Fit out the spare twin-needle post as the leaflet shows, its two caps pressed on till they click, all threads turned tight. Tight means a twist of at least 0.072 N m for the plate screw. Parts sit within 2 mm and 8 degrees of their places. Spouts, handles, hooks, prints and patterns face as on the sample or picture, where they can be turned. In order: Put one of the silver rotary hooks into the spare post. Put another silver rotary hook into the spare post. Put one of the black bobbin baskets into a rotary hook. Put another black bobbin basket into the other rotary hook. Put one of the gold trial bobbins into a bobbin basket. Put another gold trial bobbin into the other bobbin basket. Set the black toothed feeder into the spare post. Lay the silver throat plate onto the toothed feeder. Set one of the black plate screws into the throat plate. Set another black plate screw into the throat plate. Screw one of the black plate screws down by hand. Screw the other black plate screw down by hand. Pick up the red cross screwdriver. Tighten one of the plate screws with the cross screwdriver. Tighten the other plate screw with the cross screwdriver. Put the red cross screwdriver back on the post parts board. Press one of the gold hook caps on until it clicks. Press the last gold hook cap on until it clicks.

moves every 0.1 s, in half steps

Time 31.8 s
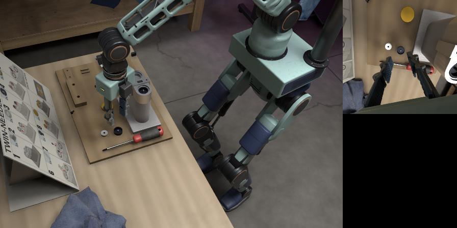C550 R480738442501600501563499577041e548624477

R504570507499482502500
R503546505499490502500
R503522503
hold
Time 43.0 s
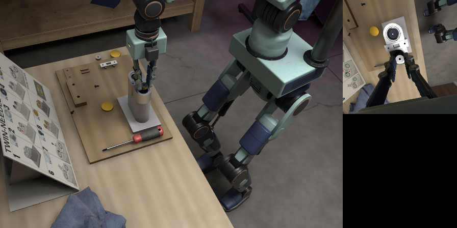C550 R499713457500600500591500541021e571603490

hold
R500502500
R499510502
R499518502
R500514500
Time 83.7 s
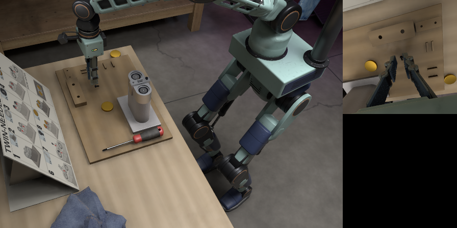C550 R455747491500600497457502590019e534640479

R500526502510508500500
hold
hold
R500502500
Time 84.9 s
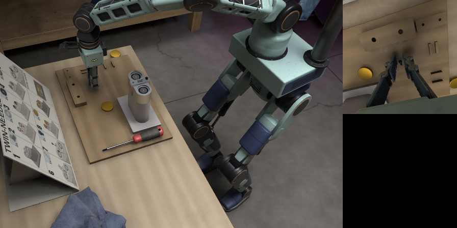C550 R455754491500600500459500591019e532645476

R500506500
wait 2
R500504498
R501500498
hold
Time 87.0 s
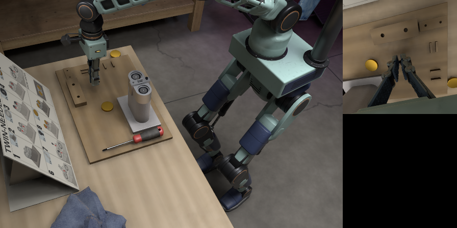C550 R457745489498599488451509587008e535638479

R537414483449462512500
R545420475443458518500
R548428468440458523500
R550432467441458529500
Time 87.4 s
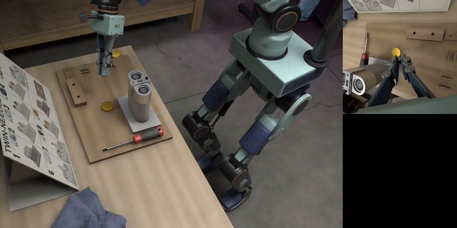C550 R465730485494588453428529563008e541620499

R551440465442460533500
R555444462441464537500
R558446459442468541500
R561450456442474543500e497504546
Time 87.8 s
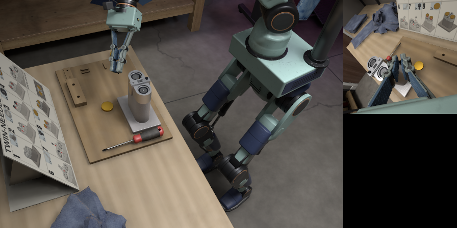C550 R477718477491559420408525529008e544615515

R564458451447478544500
R562470452454484540500
R547488464467490526500
R530506478481494515500
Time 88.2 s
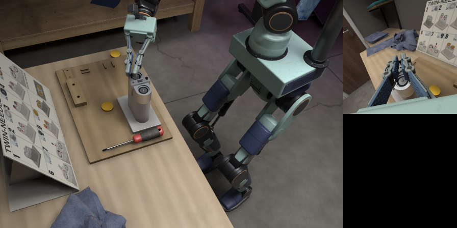C550 R491712467490525404401504512008e542618521

R512510491
R503506497
hold
hold
R500506500500500502500
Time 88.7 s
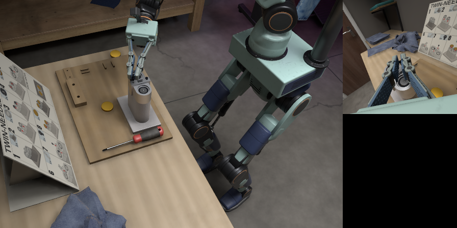C550 R491713466490524403401502511008e540620521

R502510500499500504500
R500510500
R500506500
hold
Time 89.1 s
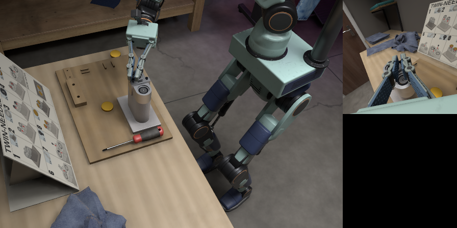C550 R492715466490523403401500511008e539621522

hold
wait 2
R498502500
hold
hold
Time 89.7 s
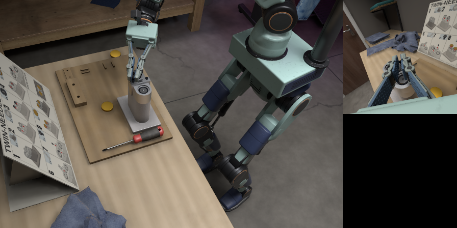C550 R491715466490523403401501511008e538621522

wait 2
R500502500
R500504500
R500506500
R500508500
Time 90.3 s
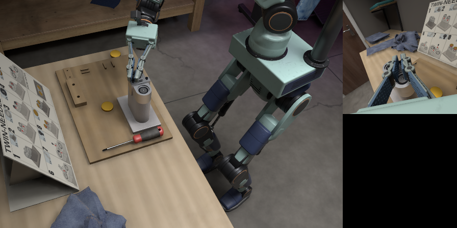C550 R491716466490523403401501511008e538622522

R500508500
hold
hold
hold
R500500500500500500510
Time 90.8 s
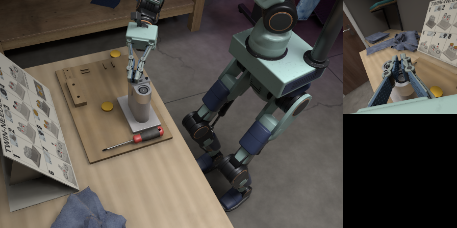C550 R491717466490523403401500511008e537623522

R500500500500500500508
hold
hold
hold
hold
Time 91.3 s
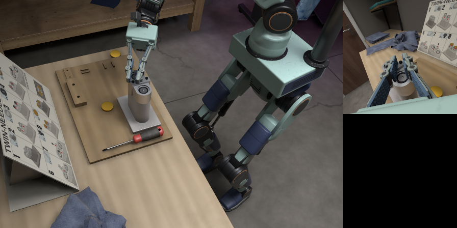C550 R491717466490523403401500511016e537623522

R501490504502498508500
R500480508507494519500
R502480508520486547500
R502486501530476575500
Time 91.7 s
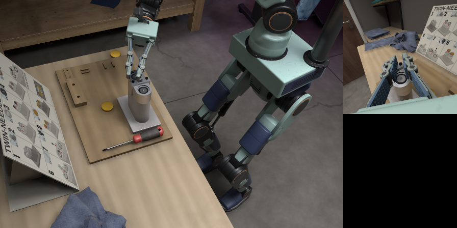C550 R491714467490526404401489507016e541619521

R501486498536468588500
R500488498538462590500
R500490498538454590500
R500490498538450590500
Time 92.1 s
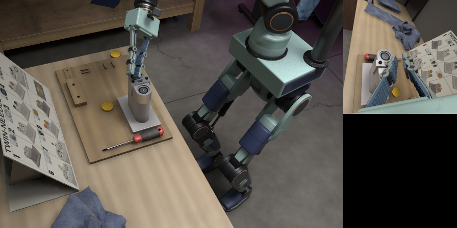C550 R492711467491547412437429468016e552610517

R500490498537446586500
R501490498538440581500
R501496498537436577500
R501500498535432576500
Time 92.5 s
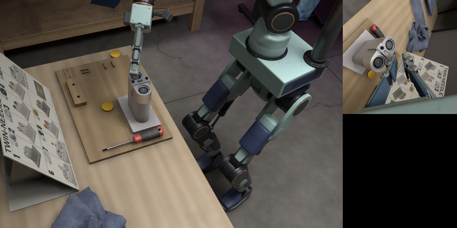C550 R492709466492563423498422437016e561604514

R499502496536426572500
R499502496535424568500
R499502496534420564500
R501504496534416557500
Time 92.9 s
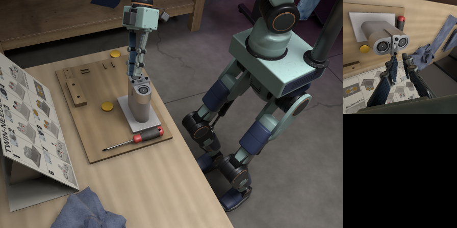C550 R491710466494578438568457440016e566602511

R501502496534414554500
R501504496532412548500
R501504496531406544500
R499506494532406538500
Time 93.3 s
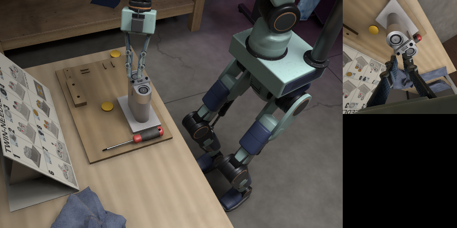C550 R492710465496590456600501494016e567601508

R501504494531404534500
R501504496530402530500
R501506496528400524500
R499506496527400518500
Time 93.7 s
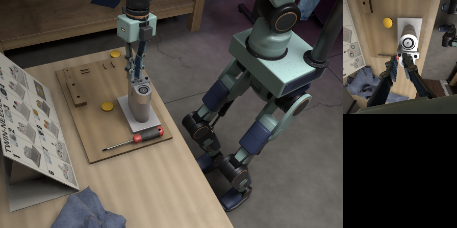C550 R491711464499598479568516571016e565603505

R499508496528402514500
R499508496525408510500
R501510496519430504500e489510478
R500508498513454501500
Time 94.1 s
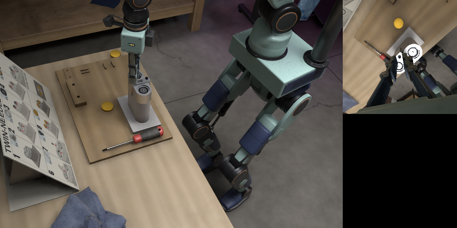C550 R491713463500600497509503600016e562605500

R500506498506478501500
R500502500
R500500500500500500500
hold
hold
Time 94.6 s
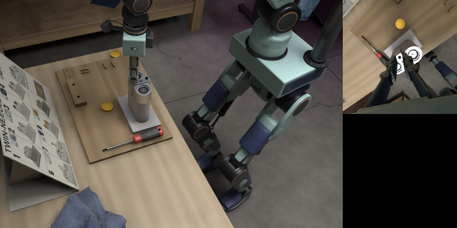C550 R491714462500600500499500600016e561606499

R498502500
R496504501
R496506499
R498506500500500500492
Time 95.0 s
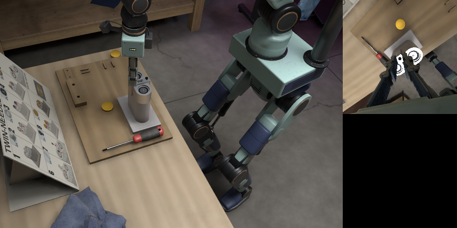C550 R491714462500600500499500600016e560606499

hold
hold
hold
R500500500500508500500
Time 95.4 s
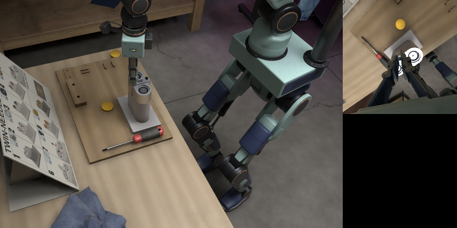C550 R491715462500600500500500600008e560606499

R500500500500548500500
R500500500500590500497
R500500500500610500500
R500500500502616500500
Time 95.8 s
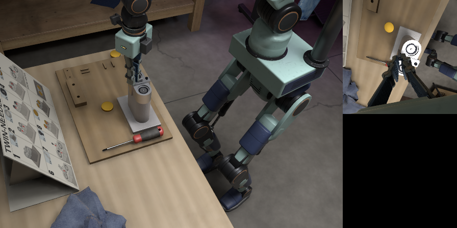C550 R491715463500600500561500579008e562606497

R500500500502616500500
R500500500500614500500
R500500500500614500500
R500500500502616500500
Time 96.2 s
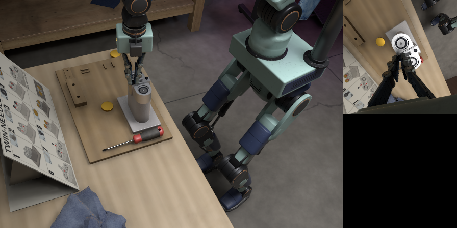C550 R491715463500600500600500506008e564606493

R500500500502616500500
R500500500500616500500e510502473
R500500500500616498500
R500500500501616498500
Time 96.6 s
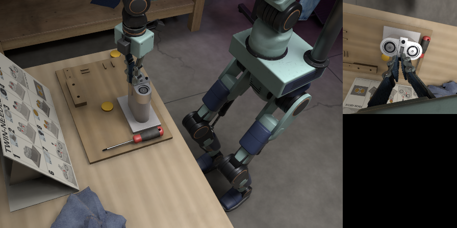C550 R491715463500600500577500436008e566606488

R500500500502616500500
R500500500502616500500
R500500500500614500500
R498500500500614500500
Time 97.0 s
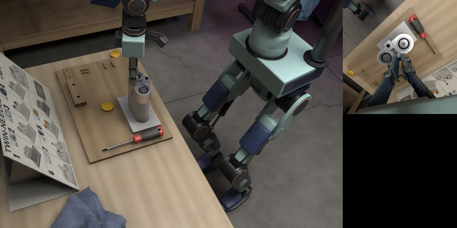C550 R491715462500600500491500400008e568607483

R498500500500616500500
R498500500502616500500e512510466
R498500500502614500500
R498500500502616500500
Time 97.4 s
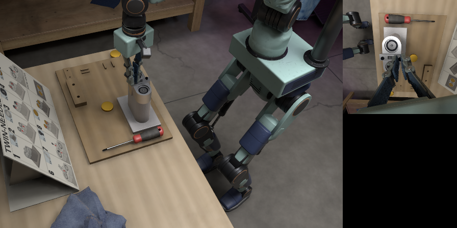C550 R491715462500600500419500442008e570609477

R498500500500616500500
R498500500502614500500
R498500500502616500500
R498500500502614501500e513520462
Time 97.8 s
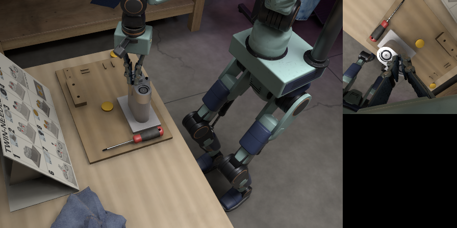C550 R491715462501600500403501524008e572612470

R498502500502616501500
R498502500502608500500
R498500500500568500500
hold
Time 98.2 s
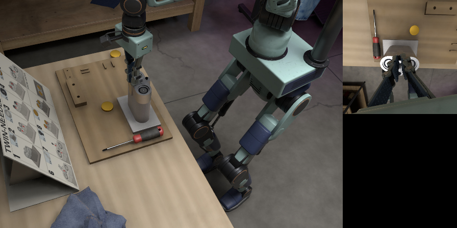C550 R491715462500600499434501575008e574616464

hold
hold
R498500500500500500507
hold
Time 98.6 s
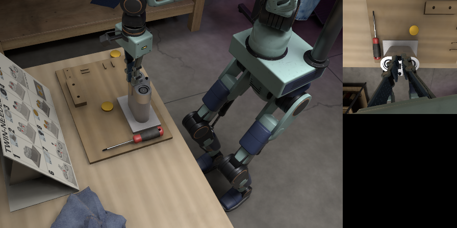C550 R490715462500600499436501577014e574616464

hold
hold
R502502501500474500500
R502500500500428500500
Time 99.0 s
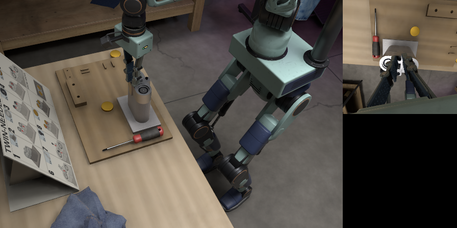C550 R491715463500600500425501566015e573616464

R500500500500396502500
R500498500500386502500
R500500500500384500500
R500500500498384500500e491488529
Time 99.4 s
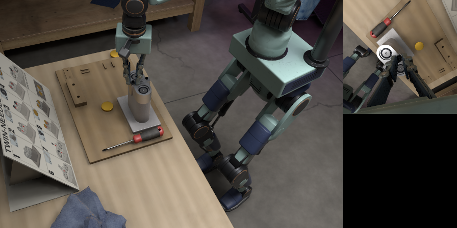C550 R491715462500600500400500499015e572612472

R500500500498384500500
R502500500500386500500
R500500500500386500500
R500500500500386500500
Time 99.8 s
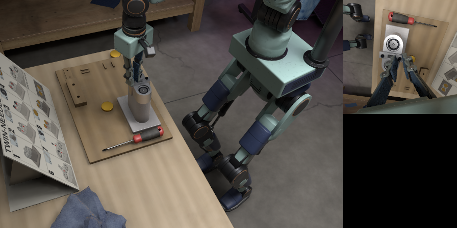C550 R491715462500600500444500417015e570609478

R500500500498384500500
R500500500498384500500
R498500500500384500500
R500500500500386500500
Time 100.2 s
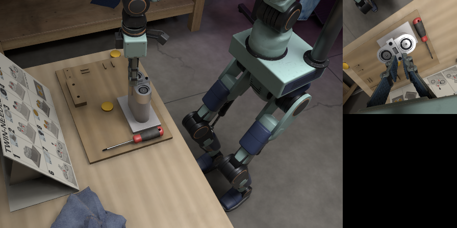C550 R490715463500600500517500401015e567607484

R500500500500386500500
R500500500498384500500
R500500500498384500500
R500500500500384500500
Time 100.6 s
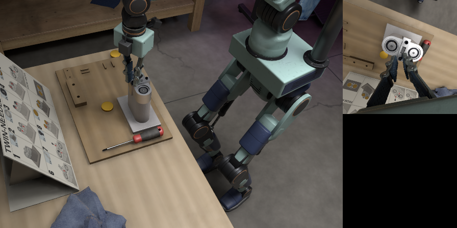C550 R491715463500600500591500458015e565606489

R500500500500386500500e493498512
R500500500500386500500
R500500500500384500500
R500500500498386500500
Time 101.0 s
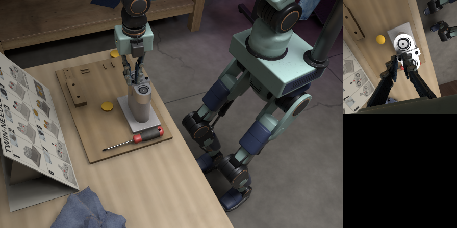C550 R490715463500600500591500541015e563606493

R500500500498384500500
R500500500498384500500
R500500498500386500500
R500500500500384500500
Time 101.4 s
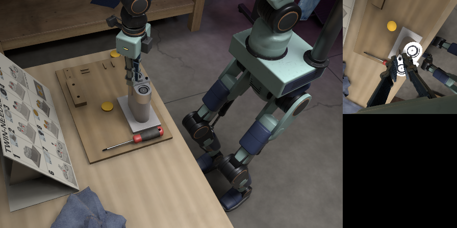C550 R490715462500600500529500596015e561606497

R500500500498410500500
R500500502498456500500
hold
hold
hold
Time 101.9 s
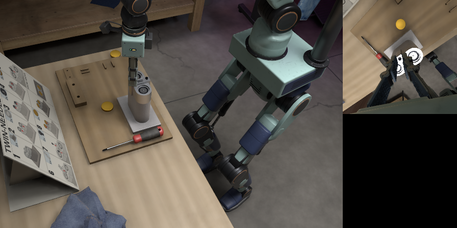C550 R490715463500600500499500600015e560606500

R500500498500500500493
hold
hold
hold
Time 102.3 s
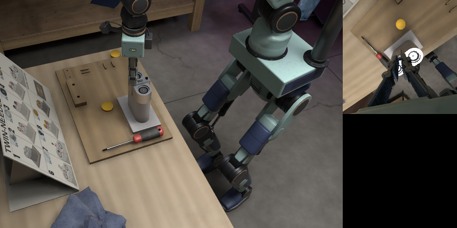C550 R490715462500600500499500600008e560606500

R501500498500526500500
R501500498500570500497
R501500498502602500500
R501500498502612500500
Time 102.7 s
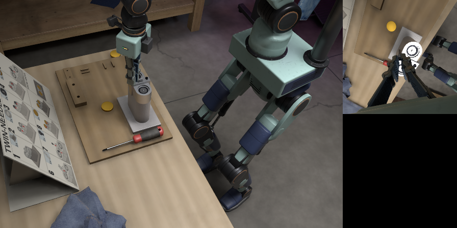C550 R490715463500600500551500586008e561606498

R501500498500616500500e512500474
R501500498500614500500
R501500498500612500500
R500500498500614500500
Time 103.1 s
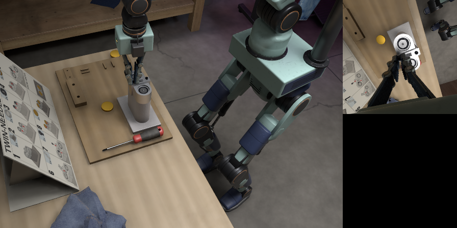C550 R491715463500600500596500529008e563606493

R500500498500614498500
R500500498500614498500
R500500498500612500500
R500500498502614500500
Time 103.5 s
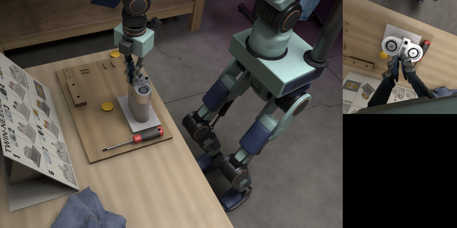C550 R491715463500600500579500439008e565606489

R500500498502614500500
R500500498500612500500e512504472
R500500498500614500500
R500500498500614500500
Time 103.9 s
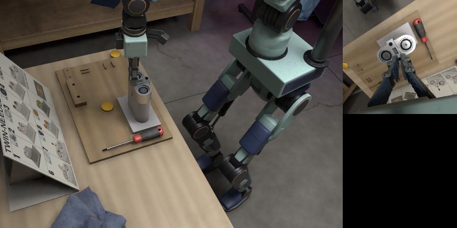C550 R491715462500600500507500400008e567607483

R500500498500614500500
R500500498500612500500
R500500498502614500500
R500500500502612500500
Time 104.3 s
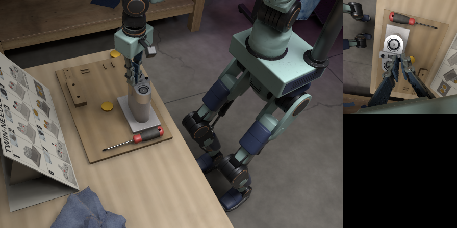C550 R491715462500600500430500428008e569609478

R500500500500612500500e510512467
R500500500500614500500
R500500500502614500500
R500502500502612500500
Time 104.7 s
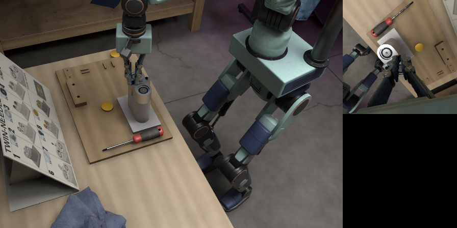C550 R491715462500600500400500494008e572612471

R500500500500588500500
R500500500500544500500
hold
hold
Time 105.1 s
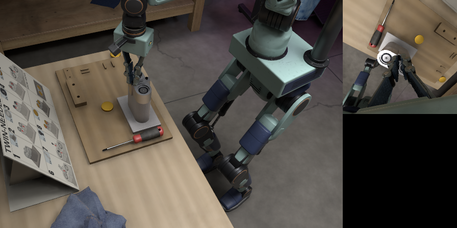C550 R491715462500600500406500534008e573613468

R500500500500500500507
hold
hold
hold
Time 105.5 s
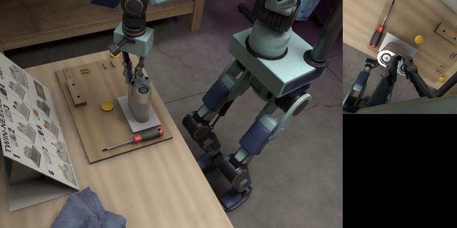C550 R491715462500600499406500534015e573613468

R500500500500492500500
R500500500500452500500
R500500500500410502500
R500500500500392502500
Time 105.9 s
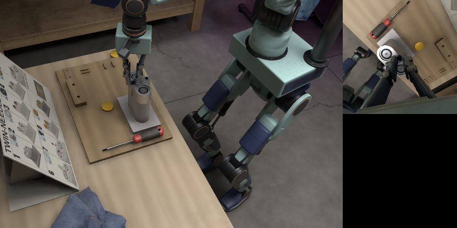C550 R491715462500600500400500490015e572612471

R500500500500386500500
R500500500500386500500
R500500500498386500500
R500500500498388500500e491494523
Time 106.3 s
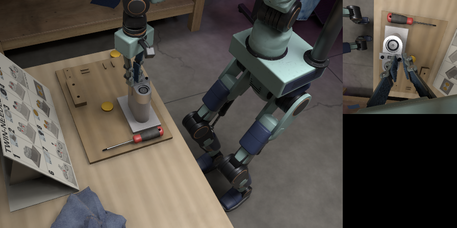C550 R491715462500600500442500419015e570609478

R499500502500386500500
R500500500500388500500
R500500500500388500500
R500500500500388500500
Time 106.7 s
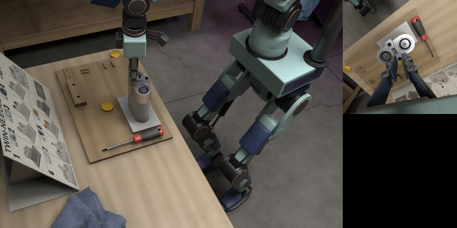C550 R491715462500600500521500402015e568607483

R500500500500386500500
R500500500498386500500
R500500500498386500500
R500500500500388500500
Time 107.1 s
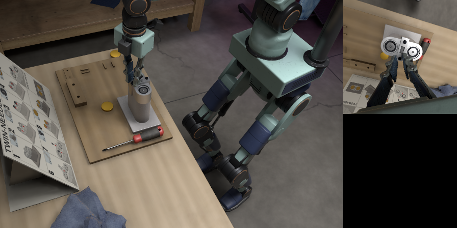C550 R491715462500600500587500451015e565606489

R500500500500388500500
R500500500500388500500
R500500500500386500500
R500500500498386500500e493500514
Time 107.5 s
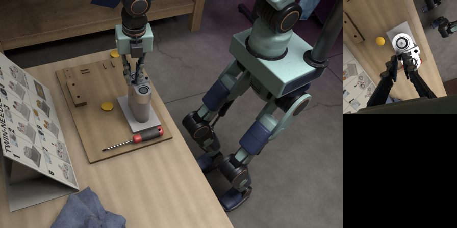C550 R491715462500600500595500533015e563606493

R500500500498386500500
R500500500500386500500
R500500500500386500500
R500500500498388500500
